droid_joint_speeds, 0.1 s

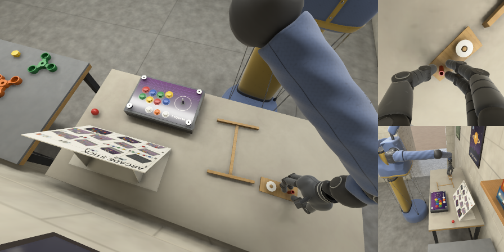R joints 89 -2 -115 73 -66 7 -62, 792 170 40, -1 -1 -100, -68 -74 1, 19, tips 0 -21 177, 15 20 178, -15 20 178. Torso joints 809. Base. Camera 971 -183 765, -36 -17 -92, -40 92 -1

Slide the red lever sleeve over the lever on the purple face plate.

[0.00, 0.00, 0.00, 0.00, 0.00, 0.00, 0.00, 0.88, 0.000, 0.022, -0.003, 0.000, -0.024, -0.001, 0.000, -0.017, 0.001, 0.000, 0.000, 0.000, 0.00]
